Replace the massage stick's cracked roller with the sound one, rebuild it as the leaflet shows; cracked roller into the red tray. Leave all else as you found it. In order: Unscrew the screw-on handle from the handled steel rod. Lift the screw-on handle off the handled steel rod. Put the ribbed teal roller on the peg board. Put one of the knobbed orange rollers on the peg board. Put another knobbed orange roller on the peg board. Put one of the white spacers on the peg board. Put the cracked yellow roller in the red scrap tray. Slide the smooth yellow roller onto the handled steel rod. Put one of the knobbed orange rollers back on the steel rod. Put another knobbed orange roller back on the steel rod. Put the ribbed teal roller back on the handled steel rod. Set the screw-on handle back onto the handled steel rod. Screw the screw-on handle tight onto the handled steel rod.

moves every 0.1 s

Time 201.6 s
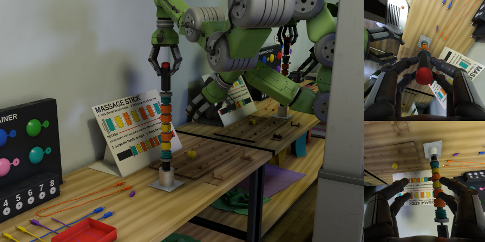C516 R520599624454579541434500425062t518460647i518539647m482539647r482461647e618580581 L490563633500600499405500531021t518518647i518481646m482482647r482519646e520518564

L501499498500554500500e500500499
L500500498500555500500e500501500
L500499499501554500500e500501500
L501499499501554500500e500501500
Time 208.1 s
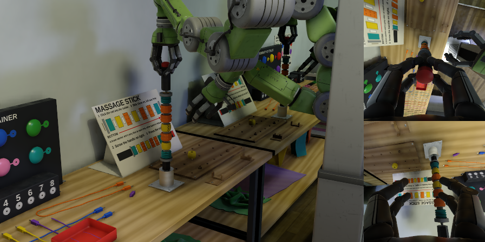C516 R520599624454579541434500425062t518460647i518539647m482539647r482461647e618580581 L490562633500600500589500455007t519513645i518490647m482490647r482509646e519525565

L501499498500514500500t500506501i500490499m500490500r500510500
L500500498500522500500t500504501i500490499m500489500r500511500
L500500498500532500500t500501501i500493500m500494500r500506501
L500500498500541500500i500498501
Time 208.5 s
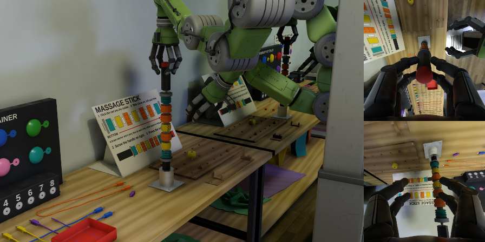C516 R520599624454579541434500425062t518460647i518539647m482539647r482461647e618580581 L490562633500600500570500429022t519519646i518481646m482481646r482519646e519523565

L501500498500546500500r500499501
L501500498500547500500r500499500
Re499501500 L501500498500547500500i500501500m500501501e501487498
L500499498500547500500
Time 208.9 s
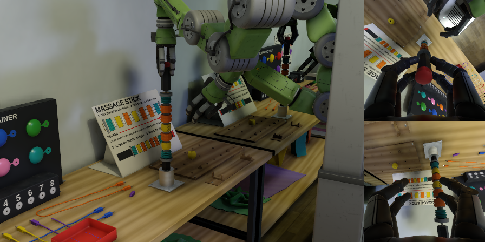C516 R520599624454579541434500425062t518460647i518539647m482539647r482461647e618580581 L490563633500600500509500400021t519518646i518481647m482481646r482518647e520519564

L500499498500547500500t499501500e500493499
L500499498500547500500e499500500
L501499499500547500500e499502501
L501500499500547500500
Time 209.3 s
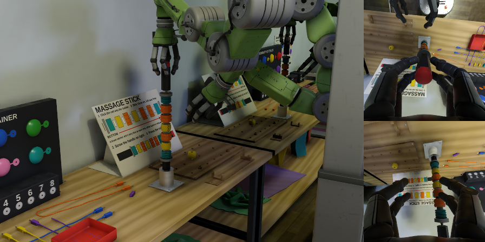C516 R520599624454579541434500425062t518460647i518539647m482539647r482461647e617581581 L490563633500600500442500418022t518519647i518481647m482481647r482518646e520518564

Re499499500 L501500499500548500500e500501501
L500499498500547500500e499503500
L500499498500540500500
L501500498500532500500
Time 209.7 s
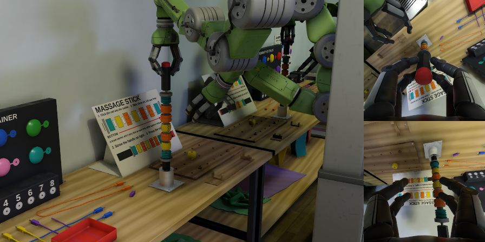C516 R520599624454579541434500425062t518460647i518539647m482539647r482461647e618580581 L490563633500600499404500472022t518519647i518481647m482481647r482518646e520518564

L501499498500519500500
hold
hold
hold
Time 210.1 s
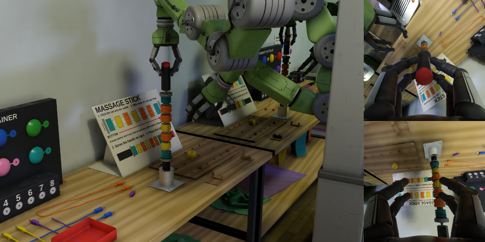C516 R520599624454579541434500425062t518460647i518539647m482539647r482461647e618580581 L490563633500600499401500489022t518519647i518481647m482481647r482518646e520517564

L500499499501498500500t500496500i500504500m500505500r500496500
L500499499501495500500t500495500i500505500m500506500r500495500
L501500498500492500500t500495500i500505500m500506499
L501500498500489500500t500495500i500505500m500506499r500495500
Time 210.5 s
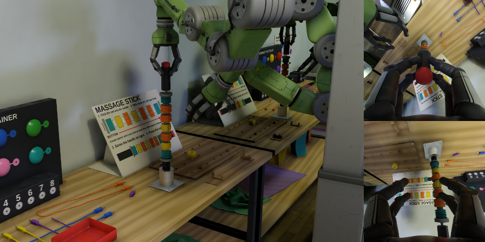C516 R520599624454579541434500425062t518460647i518539647m482539647r482461647e618580581 L490563633500600500402500482013t518514647i518485647m482486647r482514647e520518564

L500499498500483500500t500495500i500505500m500501499r500495500
L500499498500475500500t500495500i500505500r500495500
L500499498500465500500t500495500i500505500m500499500r500495500
L501499498500458500500t500495500i500501500r500501500
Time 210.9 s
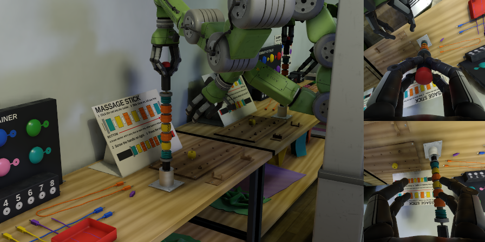C516 R520599624454579541434500425062t518460647i518539647m482539647r482461647e618580581 L490563633500600500415500448002t518509647i518491647m482487646r482509647e519520564

L501500498500454500500t500497498i500504498m500503499r500497498
L501500498500454500500t500494496i500510495m500510496r500491495e499503502
L500499499500453500500t500490494i500516492m500515493r500485493e500499501
L500498499500453500500m500515494r500486494e500498501
